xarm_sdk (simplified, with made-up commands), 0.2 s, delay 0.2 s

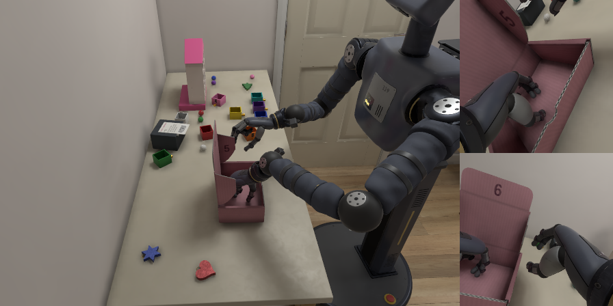R 520 -124 131, 62 25 -74, 78 -27 56, 36, tips 15 21 125, 24 73 125, 6 72 125, -10 40 66, -21 39 59. L 544 23 17, 4 4 -100, -75 66 0, 34, tips 13 -20 124, 23 -71 124, 6 -68 124, -10 -43 56, -22 -42 51. Base. Camera 699 831 849, -11 -78 -62, -99 16 -2
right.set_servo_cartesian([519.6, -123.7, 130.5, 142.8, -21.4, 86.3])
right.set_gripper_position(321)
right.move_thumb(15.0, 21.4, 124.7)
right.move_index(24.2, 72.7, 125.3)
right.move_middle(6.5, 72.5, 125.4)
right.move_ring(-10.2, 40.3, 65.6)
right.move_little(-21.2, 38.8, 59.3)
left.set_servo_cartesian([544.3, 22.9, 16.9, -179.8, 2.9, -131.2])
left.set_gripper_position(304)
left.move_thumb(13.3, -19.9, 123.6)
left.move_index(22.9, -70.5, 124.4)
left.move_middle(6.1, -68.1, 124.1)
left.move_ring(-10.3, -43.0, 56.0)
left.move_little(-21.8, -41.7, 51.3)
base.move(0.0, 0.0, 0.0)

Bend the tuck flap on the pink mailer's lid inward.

right.set_servo_cartesian([524.4, -129.5, 152.2, 143.5, -21.1, 86.5])
right.set_gripper_position(442)
right.move_thumb(15.0, 14.4, 124.7)
right.move_index(23.2, 79.7, 125.2)
right.move_middle(6.5, 79.5, 125.4)
right.move_ring(-10.4, 40.4, 65.9)
right.move_little(-20.8, 38.8, 59.3)
left.set_servo_cartesian([543.5, 26.3, -4.1, -180.2, 2.9, -131.2])
left.set_gripper_position(171)
left.move_thumb(15.3, -31.6, 122.6)
left.move_index(22.8, -67.3, 124.4)
left.move_middle(6.1, -67.6, 124.3)
left.move_ring(-10.2, -42.9, 55.8)
left.move_little(-20.9, -41.7, 51.6)
